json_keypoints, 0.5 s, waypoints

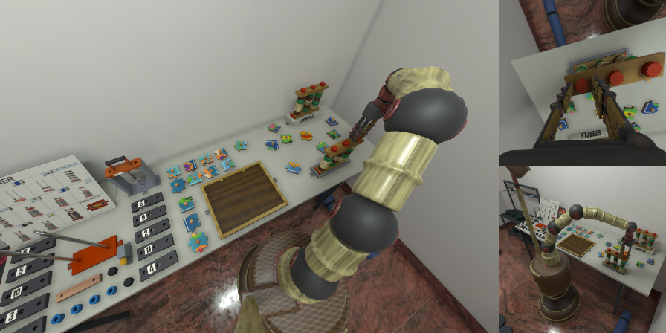R 544 -453 219, 0 0 -100, -11 99 0, 42. Base. Head -9 56. Camera 47 175 824, 55 -9 -83, -16 -99 0
{"arm": {"points": [543.8, -453.5, 339.1, 547.3, -484.2, 219.0, 540.5, -422.6, 219.1]}, "base": [0.0, 0.0, 0.000], "head": [-0.159, 0.977]}

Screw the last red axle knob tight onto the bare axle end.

{"arm": {"points": [544.4, -453.1, 338.9, 573.1, -464.3, 218.9, 515.1, -442.6, 219.0]}, "base": [-0.1, 0.3, 0.000]}
